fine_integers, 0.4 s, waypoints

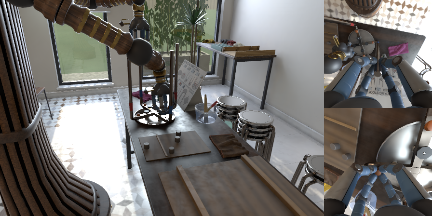R 667 57 84, 8 -23 -97, 45 88 -17, 15, tips 0 -18 178, 18 0 177, 0 17 177, -17 0 177. L 571 314 423, 0 0 -100, -82 57 0, 14, tips 0 16 179, 17 0 179, 1 -17 180, -17 0 179. Base. Camera 301 -1199 685, 24 88 -40, 96 -26 1
66692,5680,8426,6777,29131,-3073,1502,0,-1756,17751,1754,-3,17743,-16,1706,17709,-1692,28,17729,57094,31430,42337,14507,-27832,-48,1390,0,1611,17869,1711,29,17862,56,-1740,17959,-1659,-18,17921,0,0,0

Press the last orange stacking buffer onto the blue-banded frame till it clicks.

66817,5451,6751,6776,29128,-3072,18,0,-1125,17427,727,26,17209,-43,725,17200,-729,21,17203,57094,31436,42349,14503,-27835,-51,0,-100,415,17176,299,39,17063,42,-22,16969,-61,-7,17024,-8,-6,1
